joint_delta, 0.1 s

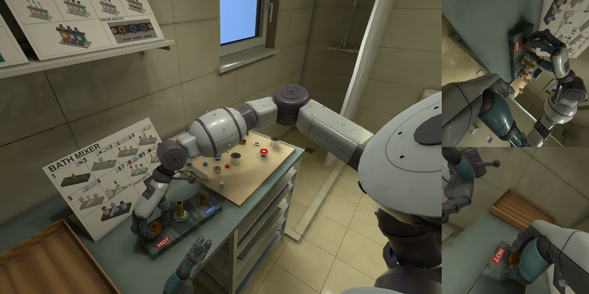R joints 137 18 -105 91 115 -44 -23, 715 186 871, -1 -1 -100, 6 100 -1, 29, tips 22 33 153, 34 80 154, 9 85 154. L joints 26 28 21 137 108 -71 114, 503 179 973, 7 -85 52, -45 44 78, 119, tips 21 14 152, 30 -130 154, 6 -130 154. Torso joints 287. Base. Camera 236 388 1504, 56 -61 -56, -75 -67 -1

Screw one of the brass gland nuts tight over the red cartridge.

R563495425550403588740485t500512497i499493498m500492498 L500500499500499500501500t500500500 B500500500
